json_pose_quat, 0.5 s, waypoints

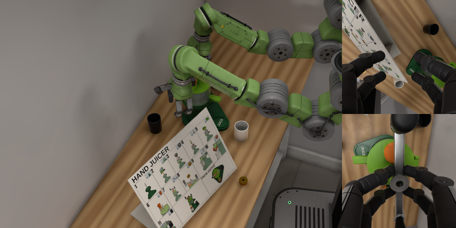R 602 -118 312, 20 -3 -98, 96 -21 20, 9, tips 19 -11 146, 18 13 146, -18 12 146, -18 -13 146. L 613 162 380, 15 -14 -98, 47 -86 20, 42, tips 18 29 147, 18 -29 147, -18 -29 147, -18 29 147. Base. Camera 337 1259 1572, 18 -65 -74, -98 -19 -8
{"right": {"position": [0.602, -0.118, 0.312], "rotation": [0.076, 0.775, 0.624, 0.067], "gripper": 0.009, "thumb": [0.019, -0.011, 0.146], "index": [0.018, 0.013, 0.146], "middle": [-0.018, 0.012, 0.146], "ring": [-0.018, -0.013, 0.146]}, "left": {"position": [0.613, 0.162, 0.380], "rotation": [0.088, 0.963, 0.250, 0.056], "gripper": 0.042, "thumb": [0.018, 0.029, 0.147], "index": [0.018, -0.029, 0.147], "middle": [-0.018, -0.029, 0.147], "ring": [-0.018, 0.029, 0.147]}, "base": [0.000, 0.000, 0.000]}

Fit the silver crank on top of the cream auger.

{"right": {"position": [0.601, -0.118, 0.300], "rotation": [0.080, 0.775, 0.624, 0.065], "gripper": 0.000, "thumb": [0.019, 0.003, 0.139], "index": [0.018, -0.006, 0.137], "middle": [-0.018, -0.006, 0.138], "ring": [-0.018, 0.006, 0.137]}, "left": {"position": [0.612, 0.162, 0.381], "rotation": [0.089, 0.963, 0.248, 0.054], "gripper": 0.043}}
